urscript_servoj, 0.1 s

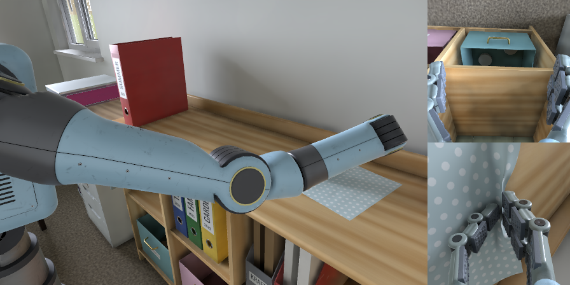R joints 62 24 38 61 -101 -3, 653 -321 805, 12 73 -67, 9 67 74, 9. L joints -3 21 121 22 -109 12, 330 315 637, 0 0 -100, 0 100 0, 104. Torso joints 307. Camera 52 -659 1200, 58 69 -42, 74 -66 -6
servoj([1.0859, 0.4172, 0.6703, 1.0713, -1.7629, -0.0443]) # right
rq_move(234) # right
servoj([-0.0527, 0.3717, 2.1171, 0.3896, -1.9104, 0.2014]) # left
rq_move(0) # left
set_torso([0.307])

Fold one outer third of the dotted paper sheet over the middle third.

servoj([1.0795, 0.4137, 0.6974, 1.0824, -1.7708, -0.0200]) # right
rq_move(200) # right
servoj([-0.0516, 0.3695, 2.1173, 0.3871, -1.9124, 0.2001]) # left
